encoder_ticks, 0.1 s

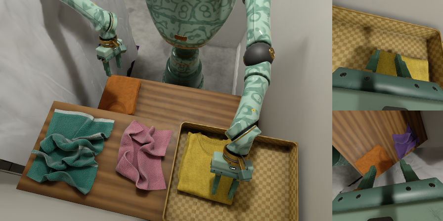R joints 98 60 -110 131 -140 79 -22, 403 -226 381, 37 8 -93, 91 -24 34, 61. L joints 78 16 -40 34 54 -66 -151, 767 301 471, 72 3 -69, 4 -100 0, 39. Torso joints 525. Base. Camera 833 162 1202, -35 -13 -93, -29 96 -3
3166,2731,800,3539,459,2951,1796,61,2931,2232,1588,2439,2661,1298,328,39,525,0,0,2048

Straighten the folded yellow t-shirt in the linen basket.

3166,2731,800,3539,459,2951,1796,61,2939,2218,1585,2452,2654,1274,360,43,525,0,0,2048
